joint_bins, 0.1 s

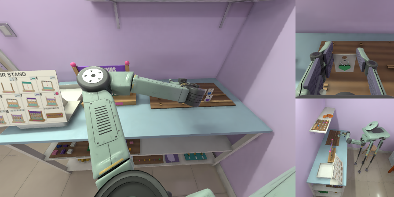R joints -11 111 89 127 142 91 77, 671 -378 213, 89 -29 -34, -31 -95 0, 45. Torso joints 614. Base. Head -21 42. Camera 235 -30 551, 70 -27 -66, -35 -94 0

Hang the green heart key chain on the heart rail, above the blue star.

109 127 124 137 130 120 132 88 129 128 128 128 128 128
